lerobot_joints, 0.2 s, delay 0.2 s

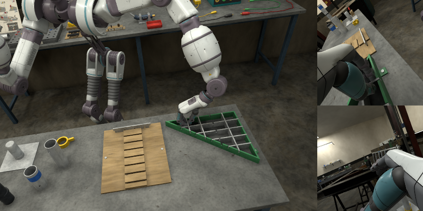R joints 69 7 -15 133 26 -86 69, 659 30 487, 39 83 -41, 90 -24 38, 119, tips 21 -14 152, 30 130 154, 6 130 155. L joints -2 118 -51 79 22 65 34, 353 788 28, 4 -3 -100, -49 87 -4, 0, tips 22 -47 152, 33 -67 154, 9 -68 154. Torso joints 470. Base. Camera 1122 1021 890, -66 -32 -68, -37 93 -8
{"right_j1.pos": 69.1, "right_j2.pos": 6.7, "right_j3.pos": -15.1, "right_j4.pos": 133.3, "right_j5.pos": 25.8, "right_j6.pos": -86.1, "right_j7.pos": 69.0, "right_grip.pos": 100, "right_thumb_x.pos": 21.3, "right_thumb_y.pos": -13.6, "right_thumb_z.pos": 151.9, "right_index_x.pos": 29.9, "right_index_y.pos": 129.6, "right_index_z.pos": 153.6, "right_middle_x.pos": 5.7, "right_middle_y.pos": 130.2, "right_middle_z.pos": 154.5, "left_j1.pos": -1.5, "left_j2.pos": 118.1, "left_j3.pos": -51.4, "left_j4.pos": 79.5, "left_j5.pos": 22.3, "left_j6.pos": 64.7, "left_j7.pos": 33.7, "left_grip.pos": 0, "left_thumb_x.pos": 21.7, "left_thumb_y.pos": -47.4, "left_thumb_z.pos": 152.5, "left_index_x.pos": 33.4, "left_index_y.pos": -67.3, "left_index_z.pos": 154.3, "left_middle_x.pos": 9.4, "left_middle_y.pos": -67.6, "left_middle_z.pos": 154.0, "t1.pos": 470.1, "forward.pos": 0.0, "left.pos": 0.0, "turn_left.pos": 0.0}

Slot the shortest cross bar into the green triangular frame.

{"right_j1.pos": 69.2, "right_j2.pos": 6.7, "right_j3.pos": -15.1, "right_j4.pos": 133.3, "right_j5.pos": 25.8, "right_j6.pos": -86.1, "right_j7.pos": 69.0, "right_grip.pos": 100, "right_thumb_x.pos": 21.2, "right_thumb_y.pos": -13.5, "right_thumb_z.pos": 151.9, "right_index_x.pos": 30.0, "right_index_y.pos": 129.5, "right_index_z.pos": 153.6, "right_middle_x.pos": 5.7, "right_middle_y.pos": 130.2, "right_middle_z.pos": 154.5, "left_j1.pos": -1.5, "left_j2.pos": 118.0, "left_j3.pos": -51.4, "left_j4.pos": 79.5, "left_j5.pos": 22.3, "left_j6.pos": 64.7, "left_j7.pos": 33.7, "left_grip.pos": 5, "left_thumb_x.pos": 21.4, "left_thumb_y.pos": -43.3, "left_thumb_z.pos": 152.8, "left_index_x.pos": 33.5, "left_index_y.pos": -71.1, "left_index_z.pos": 154.4, "left_middle_x.pos": 9.5, "left_middle_y.pos": -71.4, "left_middle_z.pos": 154.2, "t1.pos": 470.0, "forward.pos": -0.1, "left.pos": 0.0, "turn_left.pos": 0.0}
